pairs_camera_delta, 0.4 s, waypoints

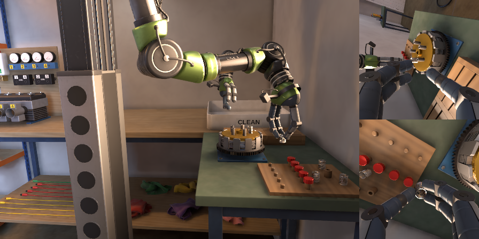R 311 42 780, 3 98 20, -44 -17 88, 9, tips 0 -13 145, 12 13 147, -12 13 146. L 200 -66 1038, 0 65 -76, -11 76 64, 21, tips 0 20 145, 12 -18 146, -12 -18 146. Base. Camera 1167, -3 -98 -20

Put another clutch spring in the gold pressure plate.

R: position x=-68 y=-41 z=+61 rotation rx=+0.9 ry=-11.8 rz=-1.5 grip=-9 thumb thumb_x=+0 thumb_y=+8 thumb_z=-3 index index_x=+0 index_y=-9 index_z=-3 middle middle_x=+0 middle_y=-7 middle_z=-2 | L: position x=+1 y=+0 z=+0 grip=-1 thumb thumb_x=+0 thumb_y=+0 thumb_z=+0 index index_x=+0 index_y=+0 index_z=+0 middle middle_x=+0 middle_y=+1 middle_z=+0 | base forward=+0 left=+0 turn_left=+0.0
